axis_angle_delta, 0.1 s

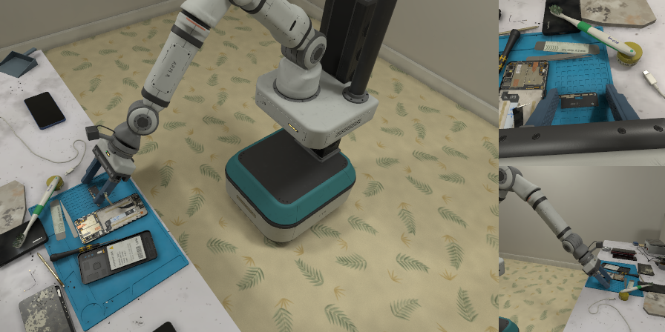R 795 48 19, 74 0 -67, 0 -100 0, 66. Camera 836 683 748, -42 -49 -76, -79 61 4

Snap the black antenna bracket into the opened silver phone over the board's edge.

position: 0.0 0.0 -0.4
